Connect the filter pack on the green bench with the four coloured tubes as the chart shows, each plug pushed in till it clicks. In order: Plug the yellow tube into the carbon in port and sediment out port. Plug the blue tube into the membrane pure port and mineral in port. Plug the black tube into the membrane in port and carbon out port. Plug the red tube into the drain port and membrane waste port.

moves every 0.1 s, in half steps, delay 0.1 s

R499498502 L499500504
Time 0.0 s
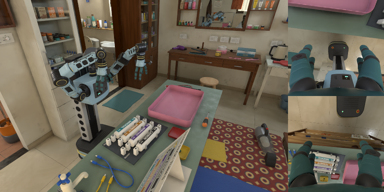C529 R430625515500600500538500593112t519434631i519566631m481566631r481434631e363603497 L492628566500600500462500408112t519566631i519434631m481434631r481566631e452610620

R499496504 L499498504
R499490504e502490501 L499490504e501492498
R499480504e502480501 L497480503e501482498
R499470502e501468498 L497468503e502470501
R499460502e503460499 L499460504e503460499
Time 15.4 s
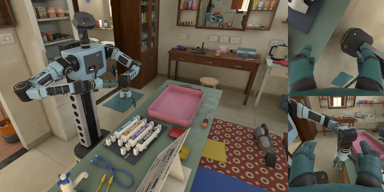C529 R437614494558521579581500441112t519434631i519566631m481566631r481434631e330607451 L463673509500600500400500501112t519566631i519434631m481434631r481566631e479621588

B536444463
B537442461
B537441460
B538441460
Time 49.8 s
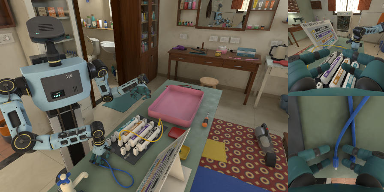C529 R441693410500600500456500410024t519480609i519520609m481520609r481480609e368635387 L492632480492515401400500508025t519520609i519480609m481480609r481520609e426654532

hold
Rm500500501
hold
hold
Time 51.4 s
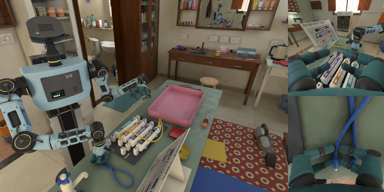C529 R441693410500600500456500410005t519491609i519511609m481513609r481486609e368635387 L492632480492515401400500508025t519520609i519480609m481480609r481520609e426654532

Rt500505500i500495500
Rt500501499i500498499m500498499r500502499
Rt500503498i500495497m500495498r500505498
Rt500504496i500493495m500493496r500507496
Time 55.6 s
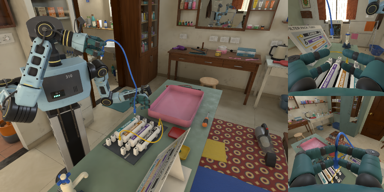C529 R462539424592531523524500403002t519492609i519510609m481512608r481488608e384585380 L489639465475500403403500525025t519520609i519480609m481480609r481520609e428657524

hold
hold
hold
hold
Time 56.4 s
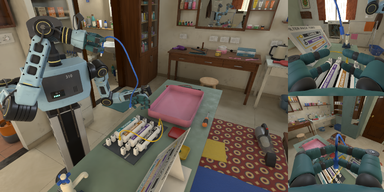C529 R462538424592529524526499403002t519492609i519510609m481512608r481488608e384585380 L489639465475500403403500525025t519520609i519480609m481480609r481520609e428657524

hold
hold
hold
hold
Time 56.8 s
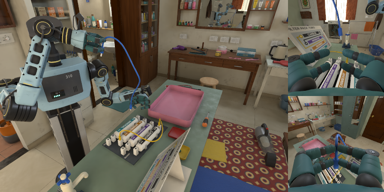C529 R462538424592530524526500403002t519492609i519510609m481512608r481488608e384585380 L489639465475500403403500525025t519520609i519480609m481480609r481520609e428657524

hold
hold
hold
hold
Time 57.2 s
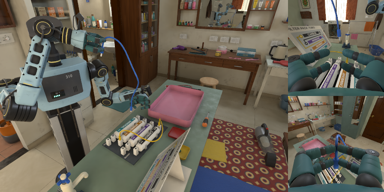C529 R462538424592530524526500403002t519492609i519510609m481512608r481488608e384585380 L489639465475500403403500525025t519520609i519480609m481480609r481520609e428657524

hold
hold
hold
hold
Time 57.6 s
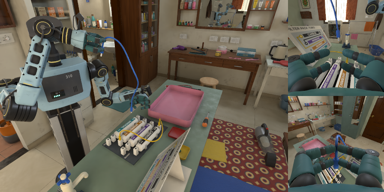C529 R462538424592530524526500403002t519492609i519510609m481512608r481488608e384585380 L489639465475500403403500525025t519520609i519480609m481480609r481520609e428657524

hold
hold
hold
hold
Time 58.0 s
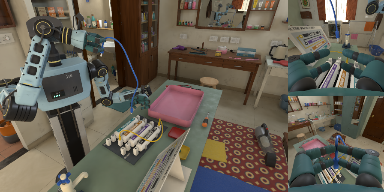C529 R462538424592530524526500403002t519492609i519510609m481512608r481488608e384585380 L489639465475500403403500525025t519520609i519480609m481480609r481520609e428657524

hold
hold
hold
hold
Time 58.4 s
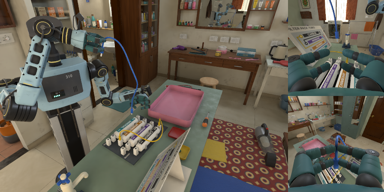C529 R462538424592530524526500403002t519492609i519510609m481512608r481488608e384585380 L489639465475500403403500525025t519520609i519480609m481480609r481520609e428657524

hold
hold
hold
hold
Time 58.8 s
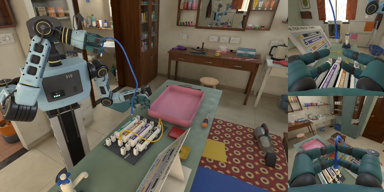C529 R462538424592530524526500403002t519492609i519510610m481512608r481488608e384585380 L489639465475500403403500525025t519520609i519480609m481480609r481520609e428657524

hold
hold
hold
hold
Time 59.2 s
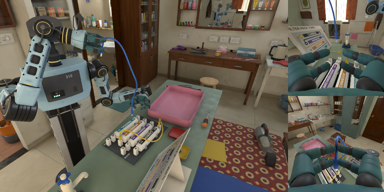C529 R462538424592530524526500403002t519492609i519510610m481512608r481488608e384585380 L489639465475500403403500525025t519520609i519480609m481480609r481520609e428657524

hold
hold
hold
hold
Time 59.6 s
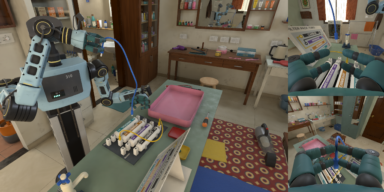C529 R462538424592530524526500403002t519492609i519510610m481512608r481488608e384585380 L489639465475500403403500525025t519520609i519480609m481480609r481520609e428657524

hold
hold
hold
hold
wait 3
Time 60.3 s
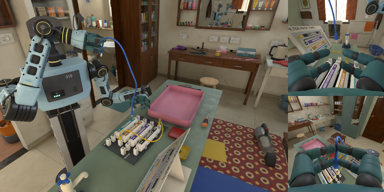C529 R462538424592530524526500403002t519492609i519510610m481512608r481488608e384585380 L489639465475500403403500525025t519520609i519480609m481480609r481520609e428657524

hold
hold
hold
hold
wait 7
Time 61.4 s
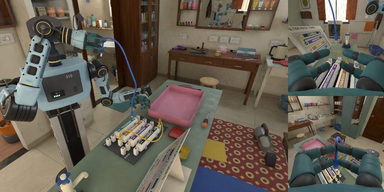C529 R462538424592530524526500403002t519492609i519510610m481512608r481488608e384585380 L489639465475500403403500525025t519520609i519480609m481480609r481520609e428657524

hold
hold
hold
hold
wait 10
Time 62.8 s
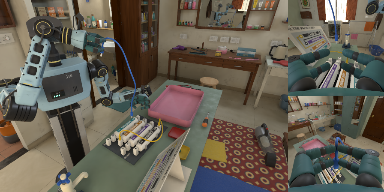C529 R462538424592530524526500403002t519492609i519510610m481512608r481488608e384585380 L489639465475500403403500525025t519520609i519480609m481480609r481520609e428657524

hold
hold
hold
hold
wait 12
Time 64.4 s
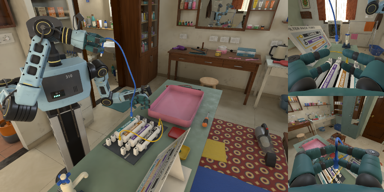C529 R462538424592530524526500403002t519492608i519510610m481512608r481488608e384585380 L489639465475500403403500525025t519520609i519480609m481480609r481520609e428657524

hold
hold
hold
hold
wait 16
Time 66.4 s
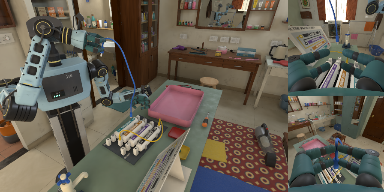C529 R462538424592530524526500403002t519492608i519510610m481512608r481488608e384585380 L489639465475500403403500525025t519520609i519480609m481480609r481520609e428657524

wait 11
Ri500490492
hold
hold
hold
hold
hold
hold
hold
hold
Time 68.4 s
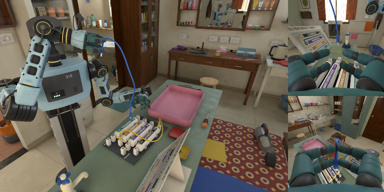C529 R462538424592530524526500403002t519492608i519510610m481512608r481488608e384585380 L489639465475500403403500525025t519520609i519480609m481480609r481520609e428657524

hold
hold
hold
hold
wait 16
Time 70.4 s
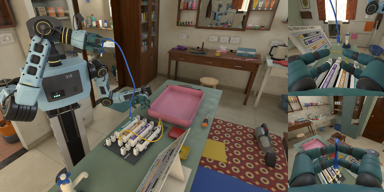C529 R462538424592530524526500403002t519492608i519510610m481512608r481488608e384585380 L489639465475500403403500525025t519520609i519480609m481480609r481520609e428657524

hold
hold
hold
hold
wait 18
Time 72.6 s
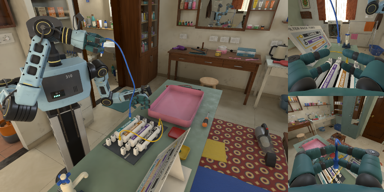C529 R462538424592530524526500403002t519492608i519510610m481512608r481488608e384585380 L489639465475500403403500525025t519520609i519480609m481480609r481520609e428657524

hold
hold
hold
hold
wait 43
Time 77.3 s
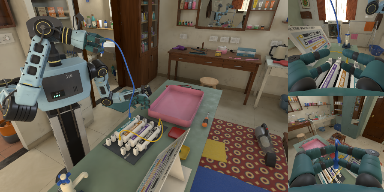C529 R462538424592530524526500403002t519492609i519510609m481512608r481488608e384585380 L489639465475500403403500525025t519520609i519480609m481480609r481520609e428657524

hold
hold
hold
hold
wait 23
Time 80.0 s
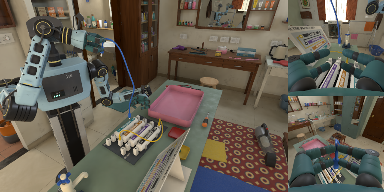C529 R462538424592530524526500403002t519492609i519510609m481512608r481488608e384585380 L489639465475500403403500525025t519520609i519480609m481480609r481520609e428657524

hold
hold
hold
hold
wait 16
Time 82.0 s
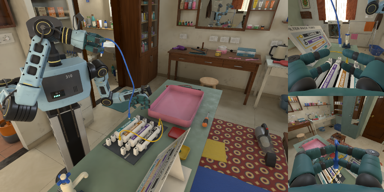C529 R462538424592529524526499403001t519492609i519510609m481512608r481488608e384585380 L489639465475500403403500525025t519520609i519480609m481480609r481520609e428657524

hold
hold
hold
hold
hold
